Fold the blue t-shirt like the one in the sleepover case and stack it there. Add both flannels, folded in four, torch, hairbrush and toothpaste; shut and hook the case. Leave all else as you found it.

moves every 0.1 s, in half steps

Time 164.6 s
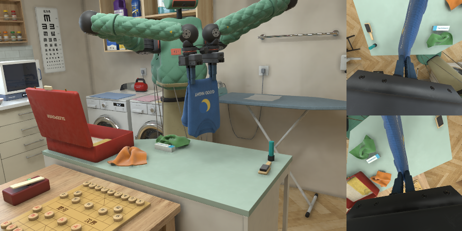C513 R524547590503600497563496422007e406470637 L551547613501600498437502578005e655452673

R489496522496524497500e490504503 L504498500495524496500
R489498522496524497500e490506503 L506498499493524495500
R489496522496524497500e495498503 L504496498494524497500
R487496523496524497500 L504496498494524497500
R488496525496524497500 L504496498494524497500
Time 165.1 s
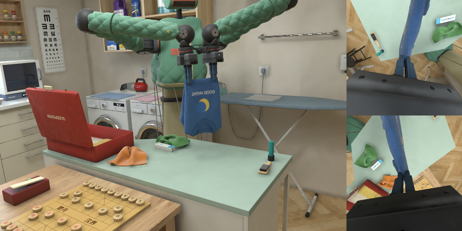C513 R521547596504600493544492411006e401468640 L552547612504600492456508589005e656452673

R490498524496524497500 L503496496494524497500
R490496524495524498500 L501496497494524497500
R490496524495526498500 L501498497494524497500
R492496523495522498500 L501498497495522498500e496508493
R494498522495520498500 L499498498495520498500
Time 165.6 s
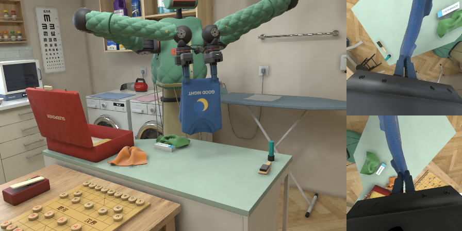C513 R519547601504599488526487404006e397467642 L552547610504599487474513596005e657452674

R494498519496518500500 L499496498495518498500
R495498516497516499500 L499496498496516500500
R497496515497512499500 L499496498497514499500
R498496513497510499500e510498497 L500498500497510499500
R498498508497508499500 L498498501497508499500
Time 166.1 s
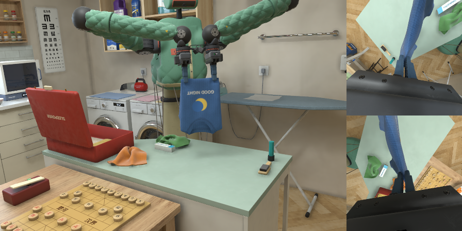C513 R518547605503599484513484402006e396465643 L552547609503599483487517598005e657452674

R498498508498506501500
hold
L499496503498502501500
hold
hold
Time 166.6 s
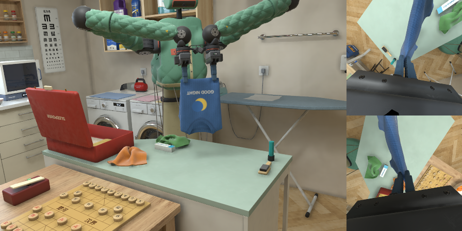C513 R517547605502599483511483402006e396464644 L552547609502598482489518598005e658453675

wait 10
B500499497
B499498488
B498496476
R495496503499502498500 B498494464
B497493453
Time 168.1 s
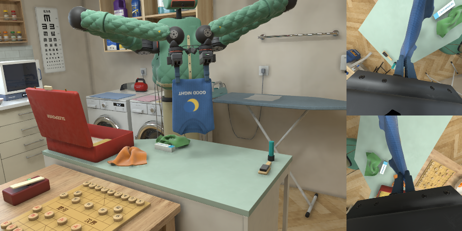C513 R508547606501599483506483402006e386464652 L543547608500598482494518598005e649453666

L492496502501500497500 B496492443
B495490434
B495489428
B495488423
B495487420
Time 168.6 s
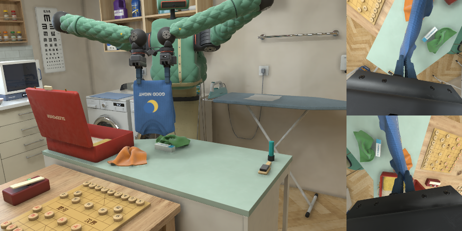C513 R456547616497599483480483404006e352464690 L490547609497598483520517596005e610453639

B494488422
B494488422
B495488425
B495489430
B496491439
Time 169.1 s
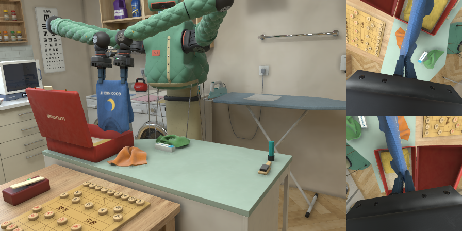C513 R406547641493599484455483413006e327464740 L437547625493598484545518587005e561452621

B497492447
B497493456
B498495470
B499497482
L504498500
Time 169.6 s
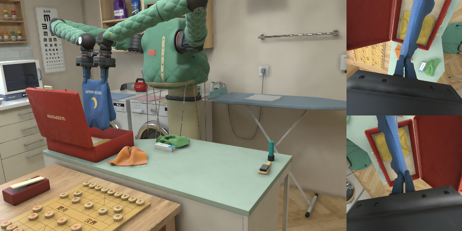C513 R384547659491598485443483420006e319464767 L413547639491598485557518580005e536453617

hold
hold
hold
hold
B500500500
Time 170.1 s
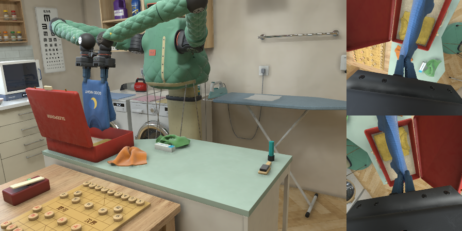C513 R384547658490599486443483420006e319464768 L413547638490598485557518580005e535453617

hold
hold
hold
hold
hold
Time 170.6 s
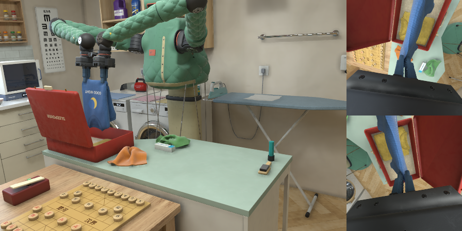C513 R384547659490599486443483420006e319464768 L412547639490598485557518580005e535453617

hold
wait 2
R501498502 L501498502
R499500498498500501500 L499500498
R496502493499498503500 L496500493498500501500
R493504488497498504500 L493504488497500504500
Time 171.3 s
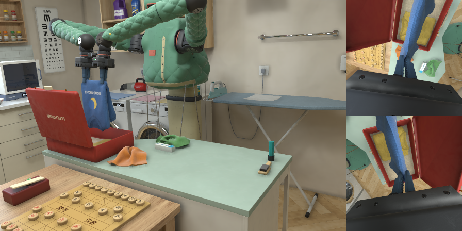C513 R383548657489598485444482419006e319465767 L412548637490598485557518580005e534453617

R489506483495500503500 L489506483496500505500
R486508478495500503500 L486510478495500503500
R482510476496500505500 L484510475493500504500
R482514476494500506500 L484512475493500504500
R485516476493502504500 L485514476494500506500e477516496
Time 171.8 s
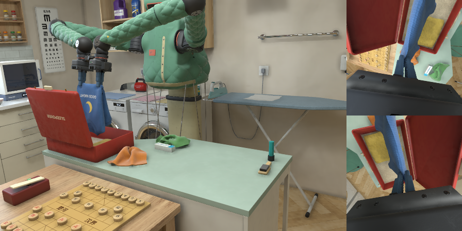C513 R379552651486597480445476420006e319467765 L407551631487597480556524579005e532456616

R486516478493502504500 L485516476494500506500
R483514477495500503500e506512478 L485516476
R484514479495500503500e506514478 L484516479495500503500
R487516480495500503500 L485516481495500503500
R488518482496500505500 L487516480495500503500
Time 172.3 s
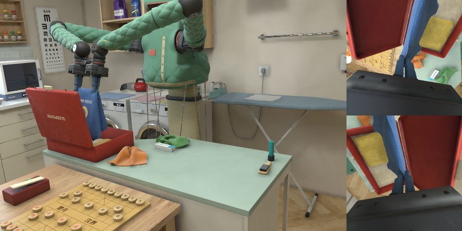C513 R374557645484596476445471422006e320469763 L403557624484596476555529578005e529458616

R487518480496500505500 L488518482495500503500
R488518482 L488518482
R488520482496500502500 L488520482496500502500
R487520480496500502500 L488520482497500504500
R488522482496500502500 L488522482496500505500e477522496
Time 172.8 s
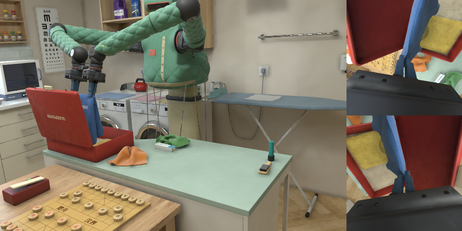C513 R371563639482595474446468422006e320473759 L399563619482595474554532578005e526462615

R489524483496502502500 L489524483
R491524487496502502500 L490522485496502502500
R492524490496500502500e506520478 L492524490
R497522495 L497524495498500501500
R500522500 L502522499
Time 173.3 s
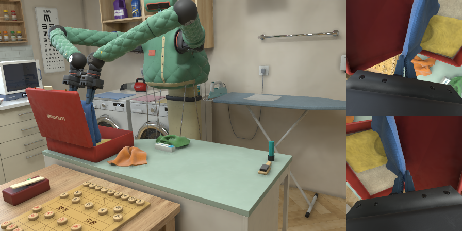C513 R368569636481594472446466423006e321476757 L397569616480594472554534577005e523466614

R502524504 L503522501
R502522504 L504522503
R504522503 L503524505
R505524504 L504524507e483520498
R505524509 L507524508
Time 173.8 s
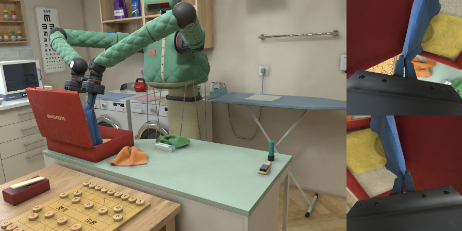C513 R369577636481594472446466423006e321481756 L397577616480594472554534577005e521469614

R508524514 L508522511
R512524518 L512524518
R517524523502500499500e503516489 L517524523502500499500
R518524524 L518526524
R518524524502500499500 L519526526502500499500
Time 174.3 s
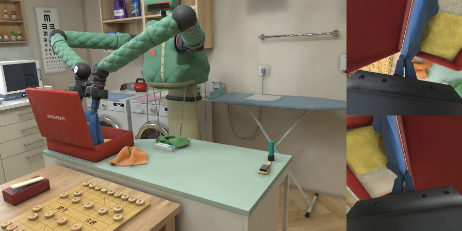C513 R372584641481594473446467423006e320483756 L400584621481594473554533577005e522473613

R518526524502500499500 L518526524502500499500
R519526526504500498500 L518526524503500496500e487520498
R519526526 L519526526e486518499
R515522524502500499500 L516520525502500499500e492516498
R514518522502500499500 L516518521504500498500
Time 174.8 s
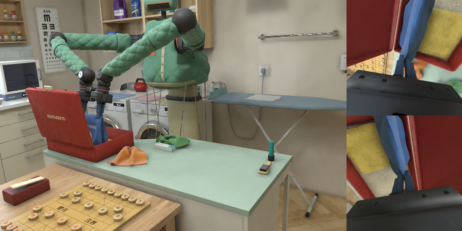C513 R376591647482595475446469422006e320487756 L404591627482595474554531578005e521476612

R511512517501502497500 L513512516
R509508513502502499500 L508508511
R506502506502500499500 L504504507
L502500504
R501498502
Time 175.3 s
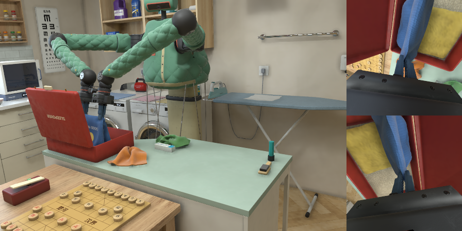C513 R377593649483596476445471422006e319489756 L406593629483596476555529578005e521477612

hold
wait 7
R506502506 L507502505
R510508510502502499500 L512508509502502499500
R513514516 L513514516504502498500
R512518518504500498500 L515518519504500498500
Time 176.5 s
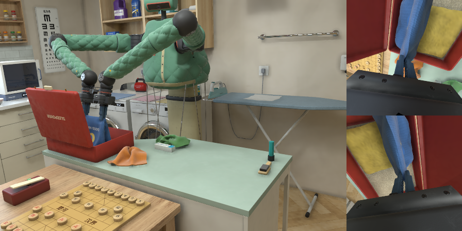C513 R379595650484596477445472422006e319490756 L408595630484596477556528578005e522479612

R515524524505500497500 L518524524505500497500
R520528528505500497500e505522488 L520528528505500497500
R522530531505500497500e503520489 L521530530504500495500e484522500
R521530530506500494500e502520492 L521530530506500494500
R521528530506500494500e502522492 L519528531506500494500
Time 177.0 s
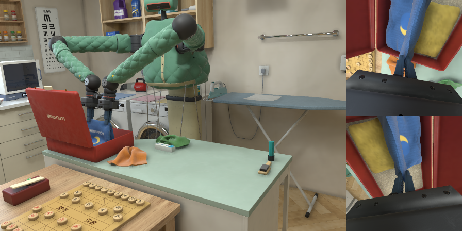C513 R383602656486597481444477420006e319493756 L412602636487597481556523579005e521482611

R521530530507500496500e502526492 L521530530507500496500
R521528530507500496500 L521528530507500496500
R521528530507502496500 L523528529508500493500
R520528528506502494500 L523526529508500493500
R521528530508500493500 L521528530509500495500
